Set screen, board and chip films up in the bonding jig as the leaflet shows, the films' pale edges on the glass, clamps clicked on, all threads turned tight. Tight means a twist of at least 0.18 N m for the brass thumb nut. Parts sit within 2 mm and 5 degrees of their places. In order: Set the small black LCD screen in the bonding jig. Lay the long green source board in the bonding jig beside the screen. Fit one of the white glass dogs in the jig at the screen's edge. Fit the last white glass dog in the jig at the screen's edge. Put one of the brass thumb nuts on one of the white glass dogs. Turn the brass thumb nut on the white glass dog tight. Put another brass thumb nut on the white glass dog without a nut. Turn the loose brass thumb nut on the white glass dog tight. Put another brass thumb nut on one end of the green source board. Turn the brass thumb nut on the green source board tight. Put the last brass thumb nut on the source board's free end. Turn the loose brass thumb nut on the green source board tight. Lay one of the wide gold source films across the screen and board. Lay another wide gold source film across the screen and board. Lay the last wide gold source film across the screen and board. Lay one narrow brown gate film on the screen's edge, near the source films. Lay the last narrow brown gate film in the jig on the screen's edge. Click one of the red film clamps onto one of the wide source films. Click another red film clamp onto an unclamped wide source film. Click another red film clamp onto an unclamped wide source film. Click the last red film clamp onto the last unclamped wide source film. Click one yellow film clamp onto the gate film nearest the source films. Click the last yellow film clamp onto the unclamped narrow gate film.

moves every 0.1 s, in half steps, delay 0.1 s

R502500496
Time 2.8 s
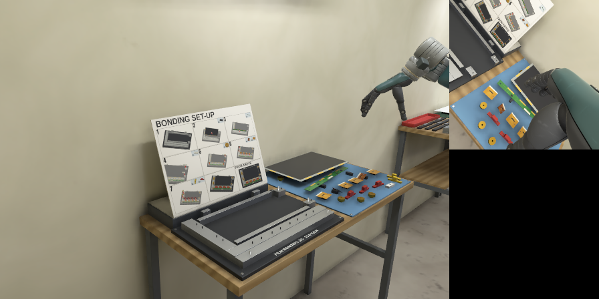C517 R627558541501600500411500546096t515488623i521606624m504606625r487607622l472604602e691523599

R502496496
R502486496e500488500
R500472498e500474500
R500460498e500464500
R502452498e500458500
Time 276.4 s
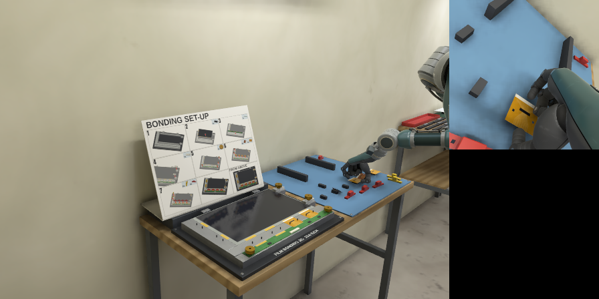C517 R631638593500600499433501574029t516516607i516578608m506543574r490541566l478539559e709570524

hold
Rt501506500i501495500
hold
Ri501495500
Ri500496500
Rt500499499i500498499r500500499
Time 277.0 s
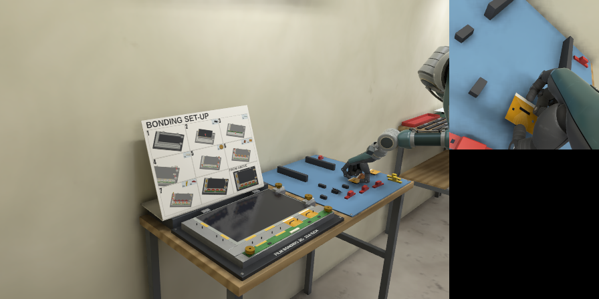C517 R631637593500600499433501574022t517521607i517573608m506543574r490541566l478539559e709570524

Rt499499499m500500498r500500498l501500499
Rt499501499i500499499m500500497r500500497l501500498
Rt500502499i500498500m500500497r500500497l500500497
Rm500500498
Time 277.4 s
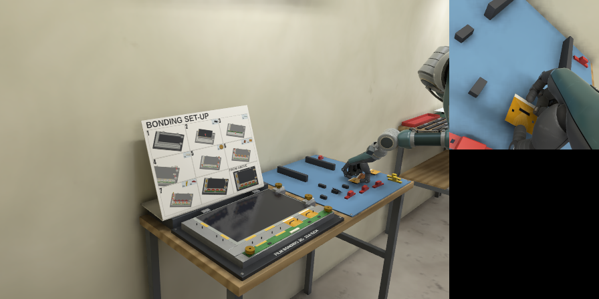C517 R631637593500600499433501574022t516520606i517571607m506543572r490541564l479539558e709570524

Rm500500498
Rt500501500
Rr499501499
hold
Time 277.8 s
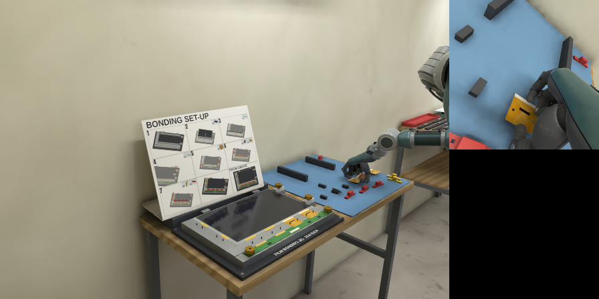C517 R631637593500600499433501574021t517521606i517572608m506543569r490540562l478539556e709570524

R498484498
R498460498
R494432492
R487412481
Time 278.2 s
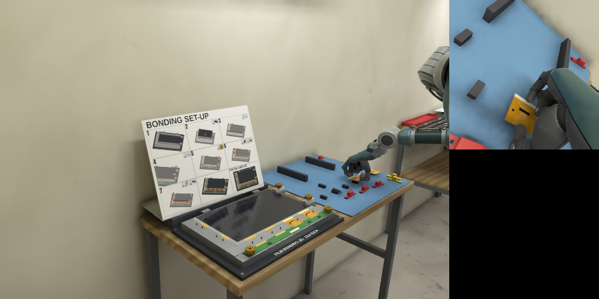C517 R631634593500600499433501574021t516521607i517572608m506543569r490541562l478539556e710568524

R468420462
R446450437
R429480420
R422494413
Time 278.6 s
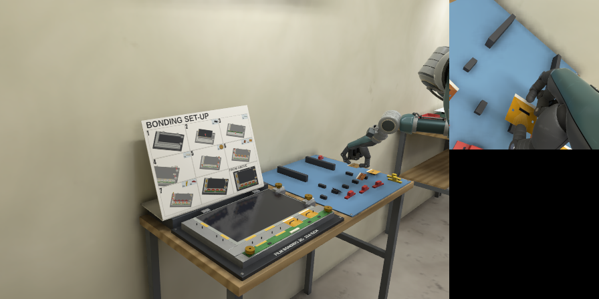C517 R625619585500600499433501574021t516521607i517572608m506543569r490541562l478539556e712567524

R422498413
R424500413500500500500
R424500413e457538515
R424500413e458526539
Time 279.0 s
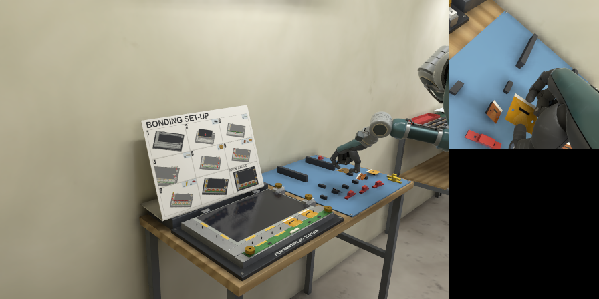C517 R609618568500600499433500574021t516521607i517572608m506543569r490541562l478539556e703579520

R425500415e446530535
R425500415e430548508
R424500413e419556489
R424500411e414558477
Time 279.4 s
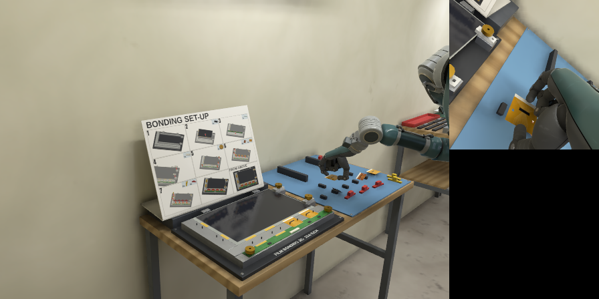C517 R593618550500600500433500574021t516521607i517572608m506543569r490541562l478539556e691586525

R424500413e411548487
R424500413e408538502
R425500415e405534494
R425500415e404532478
